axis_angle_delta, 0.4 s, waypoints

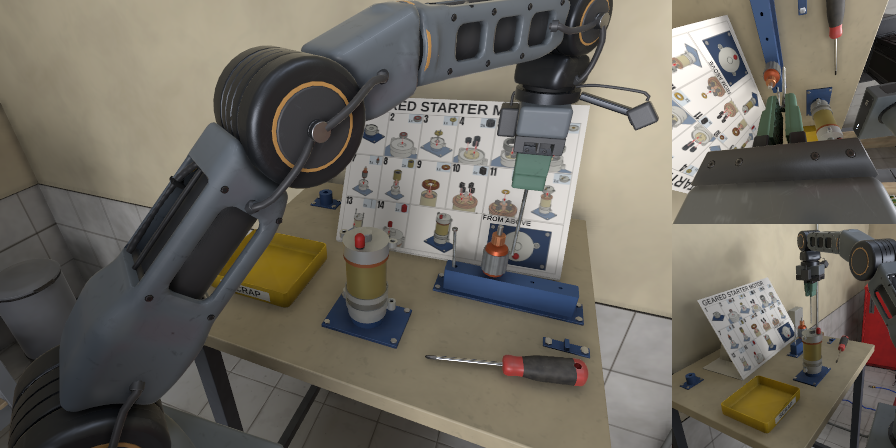R 486 -349 233, -1 1 -100, -100 4 1, 8. Base. Camera -63 -289 471, 80 32 -51, 34 -94 -6

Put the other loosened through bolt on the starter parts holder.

position: 1.8 -3.7 -4.4; rotation: -0.11 -0.13 -0.98 2.3; gripper: 0.0
base: 0.0 0.0 0.0
